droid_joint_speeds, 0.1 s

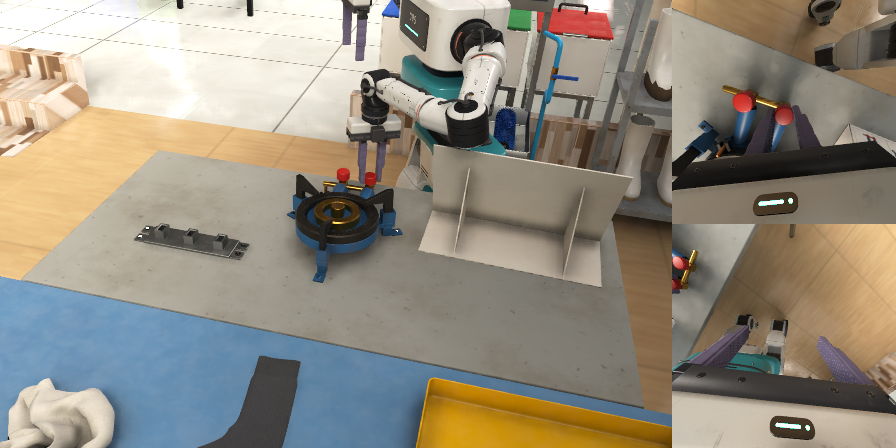R joints -21 143 54 134 -42 70 -110, 265 -150 1091, 0 0 -100, 0 -100 0, 128. L joints 70 62 -84 134 75 -88 -19, 315 223 876, 0 0 -100, -100 2 0, 33. Torso joints 378. Base. Camera 806 1646 1722, -23 -80 -55, -97 25 3

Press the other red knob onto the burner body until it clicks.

[0.00, 0.00, 0.00, 0.00, 0.00, 0.00, 0.00, 0.00, 0.00, 0.00, 0.00, 0.00, 0.00, 0.00, 0.00, 0.63, 0.000, 0.000, 0.000, 0.00]
